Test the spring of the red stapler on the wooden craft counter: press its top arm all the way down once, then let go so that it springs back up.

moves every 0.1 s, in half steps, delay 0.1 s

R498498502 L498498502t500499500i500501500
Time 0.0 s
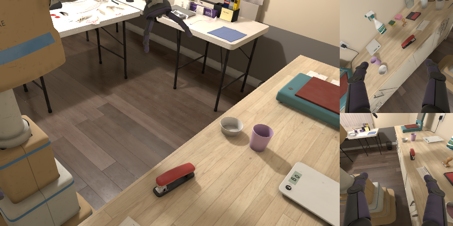C538 R412610342564546562565512425126t500426646i500574647e315589309 L503589463534562429408536488126t500575646i500426647e433547546

L497500493t500488500i500512500
L497502483502502500500i500512500
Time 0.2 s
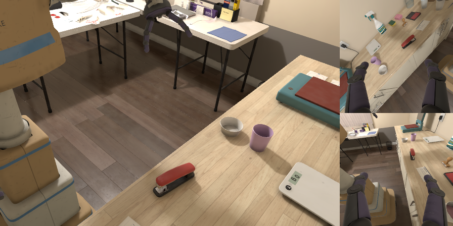C538 R412610342564546562565512425126t500426646i500574647e315589309 L503589463534562429408536488126t500574646i500426647e434547546

L500508467504504501500t500489500i500511500
L501516449508506503500t500493500i500511500
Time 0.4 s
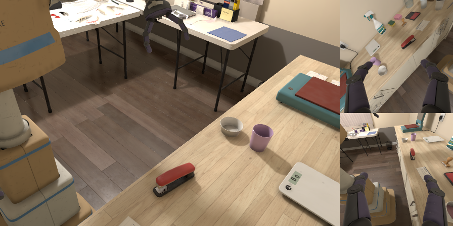C538 R412610342564546562565512425126t500426646i500574647e316589309 L503590461533563430407536489110t500564646i500437647e435547545

L500524433509506506500t500494500i500511500
L500530421511508506500t500495500i500511500
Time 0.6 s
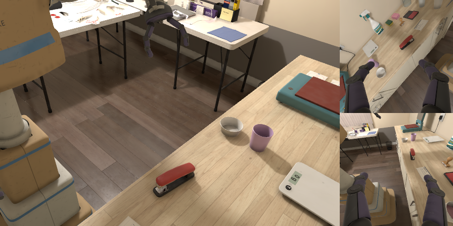C538 R412610342564546562565512425126t500426646i500574647e316589309 L503592454530566431406534493100t500559647i500443647e442546544

L501534417511508504500t500494500i500511500
L501536413511510504500t500493500i500511500
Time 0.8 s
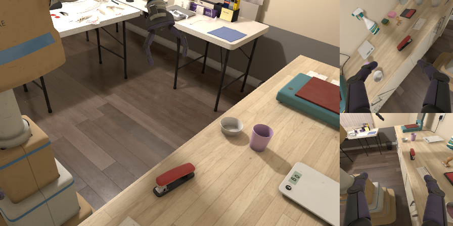C538 R412610342563546562565512425126t500426646i500574647e316589309 L504595448527568432406533496092t500557646i500448647e453546540

L501538413511510506500t500492500i500511500
L499542413513510506500t500492500i500504500
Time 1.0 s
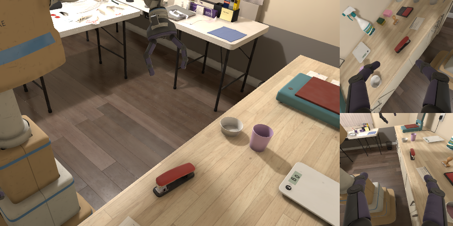C538 R412610342563546562565512425126t500426646i500574647e315589309 L504601436522573435405530502079t500552646i500456647e465547534

L499546413513508504500t500492500i500505500
L501546415513508504500t500492500i500504500
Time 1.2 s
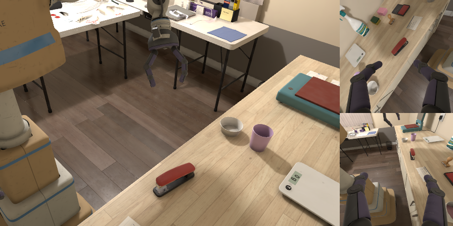C538 R412610342563546562565512425126t500426646i500574647e315589309 L504606426517576438404528507071t500547646i500459647e476550525

L500548419513510506500t500493500
L500550421511510506500t500499500i500508499
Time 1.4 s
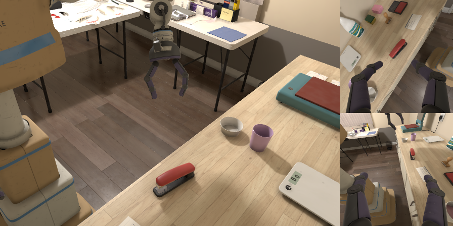C538 R412610342563546562565512425126t500426646i500574647e315589309 L505610419515579440404526510065t500543646i500461647e485554514

L499552425511508504500t500490498i500520496e542520400
L500552431511508504500t500495499i500506499e531520404
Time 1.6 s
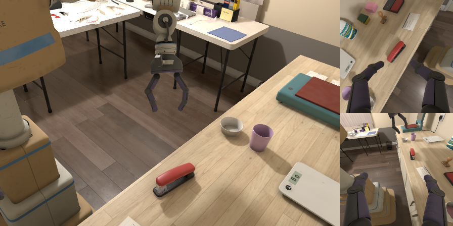C538 R412610342564546562565512425126t500426646i500574647e315589309 L505618408509582444404521516058t500540646i500465646e490557503

L501550437509508504500t500499500i500494501e522520411
L500552443509508504500e515522415
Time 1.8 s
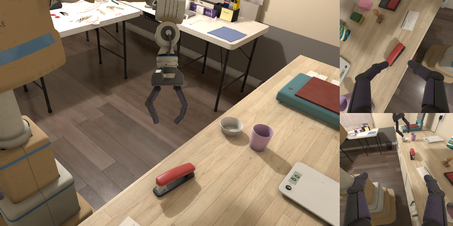C538 R412610342563546562565512425126t500426646i500574647e315589309 L505622402506584447404520520043t500534645i500475645e494559493

L501550449510506502500e508522422
L502546458508506501500
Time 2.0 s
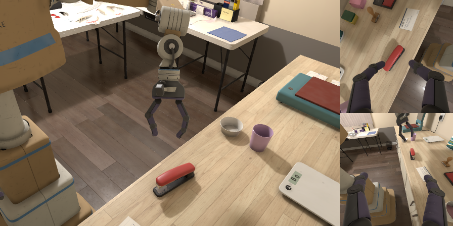C538 R412611342564546562565512425126t500426646i500574647e315589309 L505630394502587451404516524056t500537646i500465647e496562484

L500542465506506503500
R498498502 L499538473506504503500
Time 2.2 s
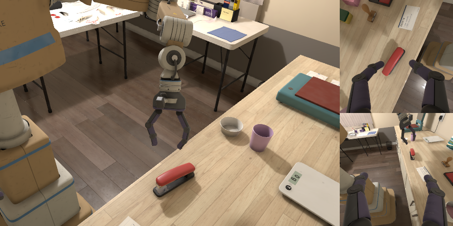C538 R412610342564546562565512425126t500426646i500574647e315589309 L506635390500588453405514527058t500538646i500463647e496564477

L500530480506502501500
L499526486504502501500
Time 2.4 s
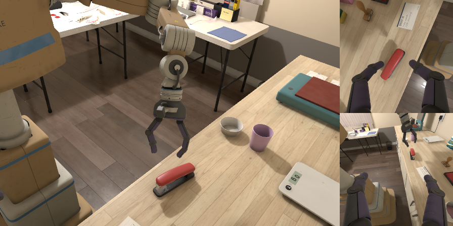C538 R412610342563546562565512425126t500426646i500574647e315589309 L506638388499589455405513528058t500538646i500463647e496566472

L499520492502502500500
L499514494502502500500
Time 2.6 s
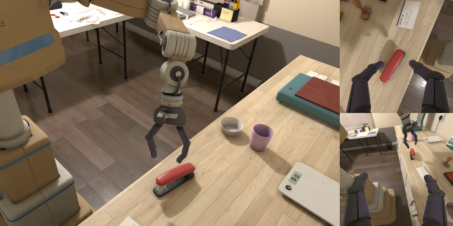C538 R412610342564546562565512425126t500426646i500574647e315589309 L506642385497590457405512530058t500538646i500463647e495567468

L498506498
L498502500
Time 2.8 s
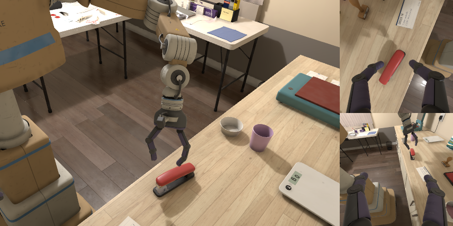C538 R412610342564546562565512425126t500426646i500574647e315589309 L506644385497590457405511530058t500538646i500463647e495568466

hold
hold
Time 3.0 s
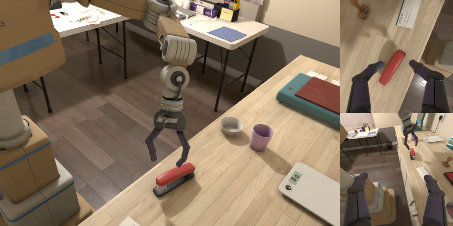C538 R412610342563546562565512425126t500426646i500574647e315589309 L506644384497590457405511531058t500538646i500463647e495568466

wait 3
L497494504
hold
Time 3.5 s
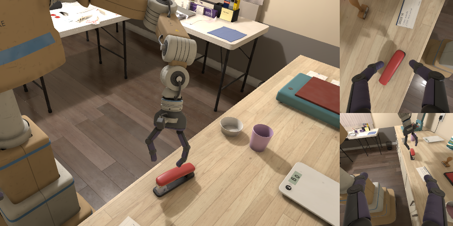C538 R412610342563546562565512425126t500426646i500574647e315589309 L506644384497590457405511531058t500538646i500463647e495568466

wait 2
L498498500t500495500i500505500
L498500498
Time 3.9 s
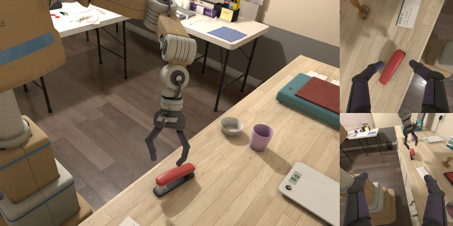C538 R412610342563546562565512425126t500426646i500574647e315589309 L506644385497590457405511530058t500538646i500463647e495568466

L496504497t500495500i500505500
L496506497t500495500i500506500
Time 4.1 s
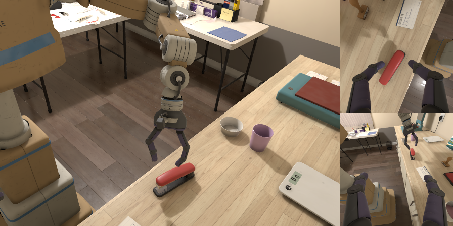C538 R412610342563546562565512425126t500426646i500574647e315589309 L506644384497590457405511531052t500534646i500466647e495568465

L497506495t500495500i500506500
L497504495t500495500i500506500
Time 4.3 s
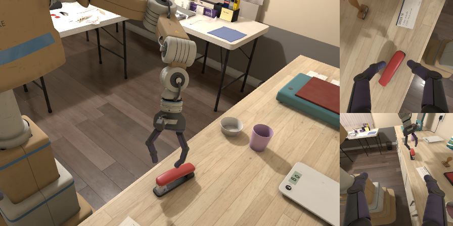C538 R412610342563546562565512425126t500426646i500574647e315589309 L506645384497590457405511531047t500532646i500468647e495568465

L497506495t500494500i500506500
L499506496t500494500i500506500
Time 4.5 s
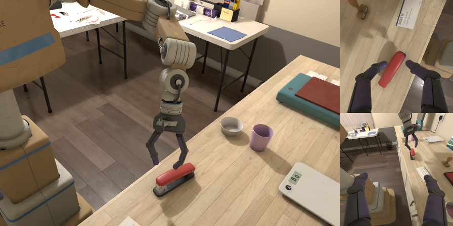C538 R412610342564546562565512425126t500426646i500574647e315589309 L505646383497590457405511531041t500529646i500471647e494569464

L499506496t500494500i500506500
L498506498t500494500i500506500
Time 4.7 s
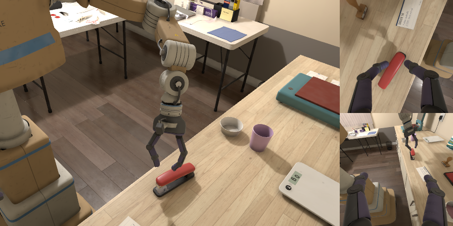C538 R412610342563546562565512425126t500426646i500574647e315589309 L505647382497590457405511531033t500525646i500476647e494569463

L496506497t500494500i500506500
L496506497t500495500i500506500
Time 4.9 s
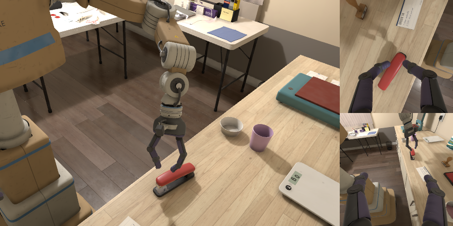C538 R412610342563546562565512425126t500426646i500574647e315589309 L505648382497590457405511530026t500521646i500479647e494570462

L498506498t500495500i500506500
L498508500t500495500i500506500
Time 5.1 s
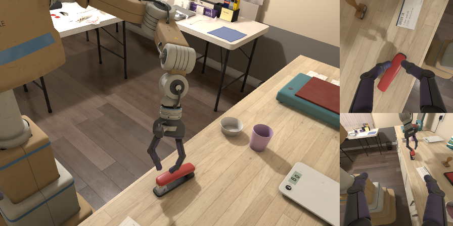C538 R412610342564546562565512425126t500426646i500574647e315589309 L505649381497590457405511531019t500518646i500482647e494570462

L498508500t500495500i500506500
L498506500t500494500i500506500
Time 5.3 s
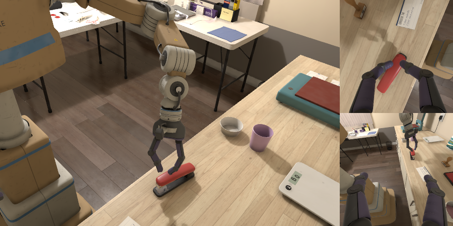C538 R412610342563546562565512425126t500426646i500574647e315589309 L505650381497590457405511531012t500515646i500486647e493571461

L498506502t500494500i500506500
L498508502t500494500i500506500
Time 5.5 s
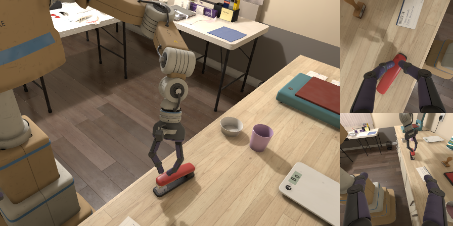C538 R412610342563546562565512425126t500426646i500574647e315589309 L505651380497590457405511531006t500512646i500489647e493572461

L498508502t500499499i500502499
L498508502t500492497i500512495
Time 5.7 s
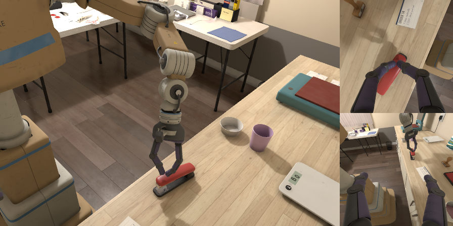C538 R412610342564546562565512425126t500426646i500574647e315589309 L505652380497590457405511530000t500508646i500492647e493572461

L499510504t500483491i500525486
L499514504t500475486i500535477
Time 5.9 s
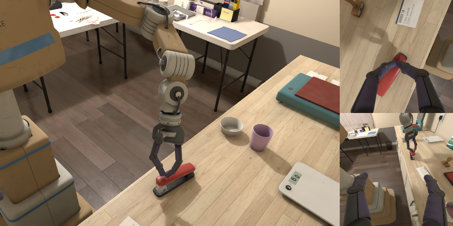C538 R412610342563546562565512425126t500426646i500574647e315589309 L505653380497590457405511531000t500508646i500493647e493573460

L498514502t500481490i500528483
L498516502t500489494i500518490
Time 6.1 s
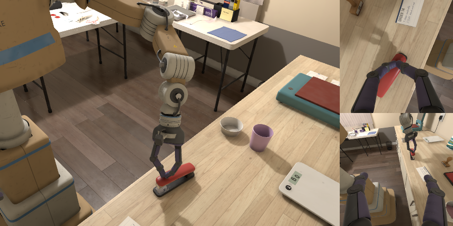C538 R412610342563546562565512425126t500426646i500574647e315589309 L505655380497590457405511531000t500506645i500495646e492574460

L499516504t500496497i500509496
L499516504t500500499i500503499
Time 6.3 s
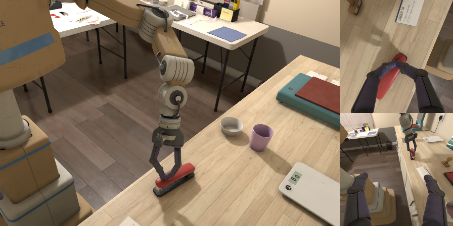C538 R412610342564546562565512425126t500426646i500574647e315589309 L505657380497590457405511531000t500505645i500495646e492575460

L499512504t500500499i500502499
L499510504t500490495i500516492
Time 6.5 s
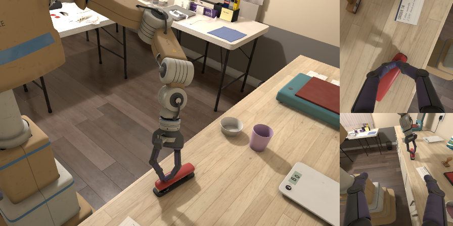C538 R412610341564546562565512425126t500426646i500574647e315589309 L505658380497590457405511530000t500507645i500495646e492576459

Lt500480489i500528482
Lt500475485i500534475
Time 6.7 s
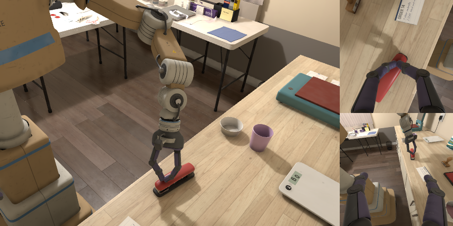C538 R412610342564546562565512425126t500426646i500574647e315589309 L505659380497590457405511530000t500507645i500495646e492576459

hold
Li500534476
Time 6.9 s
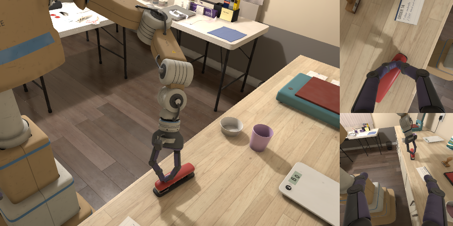C538 R412610342564546562565512425126t500426646i500574647e315589309 L505659380497590457405511531000t500505644i500496645e491576459

Lt500478487i500533477
L501498506t500496500i500514494
L501486506t500534509i500468508
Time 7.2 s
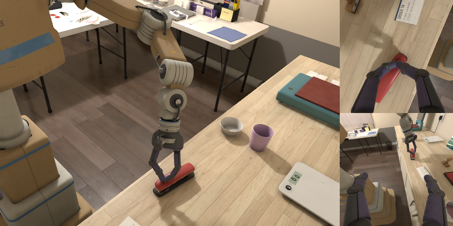C538 R412610341564546562565512425126t500426646i500574647e315589309 L505659380497590457405511531000t500505644i500496645e491576459

L501464508t500561505i500442505
L498444510t500561501i500434500e512468510
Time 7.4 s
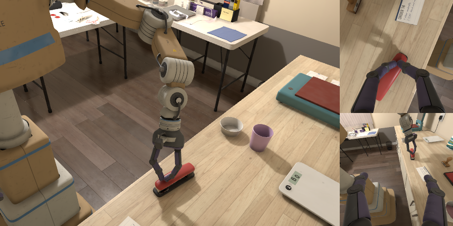C538 R412610341563546562565512425126t500426646i500574647e315589309 L505657380497590457405511531018t500520650i500485650e492575459

L499426516t500548490i500453494e515460517
L498416522t500520493e514460523
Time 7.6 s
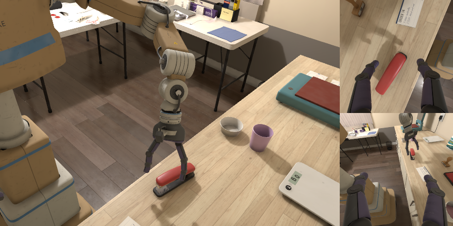C538 R412610342563546562565512425126t500426646i500574647e315589309 L506652381497590457405511530092t500558652i500449653e493572461

L499414530t500506497e513458529
L501416539e512454535
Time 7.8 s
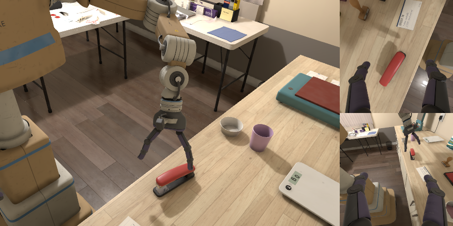C538 R412610342563546562565512425126t500426646i500574647e315589309 L505644383498590457405512530126t500577645i500429648e495568465

L503418549t500497501e509460542
L504424558e506462548
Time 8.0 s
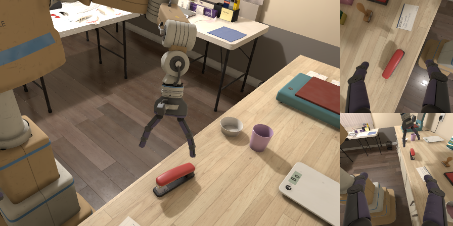C538 R412610342563546562565512425126t500426646i500574647e315589309 L506633388498590457405512530126t500576645i500427647e496563469

L504434560e501472549
L502448557e498478546
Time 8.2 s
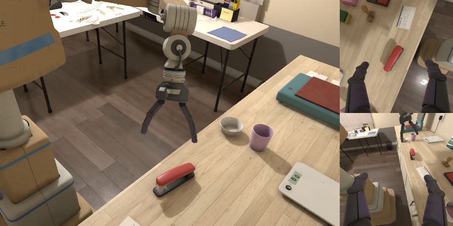C538 R412610342563546562565512425126t500426646i500574647e315589309 L506625395498590457405512530126t500575646i500427647e497559475

L500464545
L501476531
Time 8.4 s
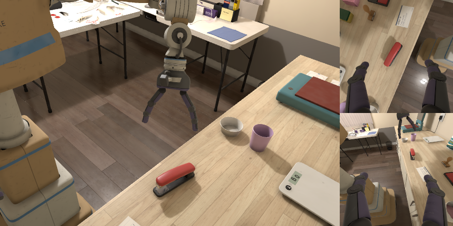C538 R412610342563546562565512425126t500426646i500574647e315589309 L507621400498590457405512530126t500574646i500427647e497557481

L499488516
hold
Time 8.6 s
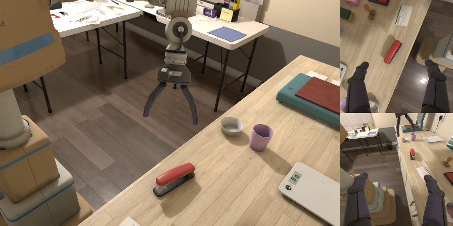C538 R412610342563546562565512425126t500426646i500574647e315589309 L507619403497590457405512530126t500574646i500427647e496556484

hold
hold
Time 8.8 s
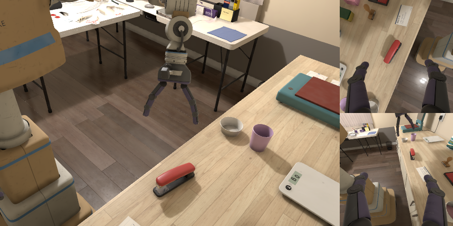C538 R412610342563546562565512425126t500426646i500574647e315589309 L507619403497590457405511530126t500574646i500427647e496555485

hold
hold
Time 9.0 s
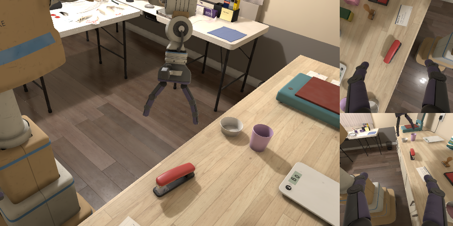C538 R412610342563546562565512425126t500426646i500574647e315589309 L507619403497590457405511530126t500574646i500427647e496555485

hold
hold
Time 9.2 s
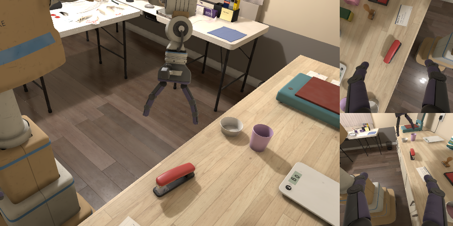C538 R412610342563546562565512425126t500426646i500574647e315589309 L507619403497590457405511530126t500574646i500427647e496555485

hold
hold
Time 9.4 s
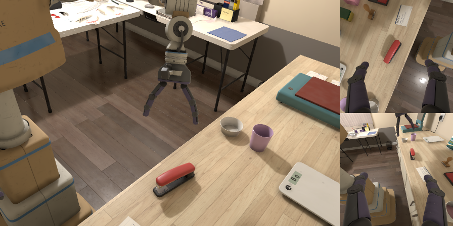C538 R412610342563546562565512425126t500426646i500574647e315589309 L507619403497590457405511530126t500574646i500427647e496555484

done
